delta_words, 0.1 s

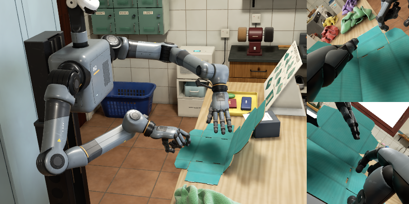R 64 791 1365, 45 89 -3, 86 -44 -27, 31, tips 17 14 116, 27 78 115, 6 44 74, -13 40 66. L 227 747 1472, 1 100 0, 4 0 100, 27, tips 58 -103 74, 33 -140 100, 6 -153 101, -22 -144 97. Base. Camera 1688, -2 39 92, 100 5 0

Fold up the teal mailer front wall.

R left 4 down 28 away 20 tipnear 2 cw 1 tipright 1 open 6t500496498i501504500m500500501r500500501 L right 0 close 1t500500500i500497496m500500500r500501501 B500500500
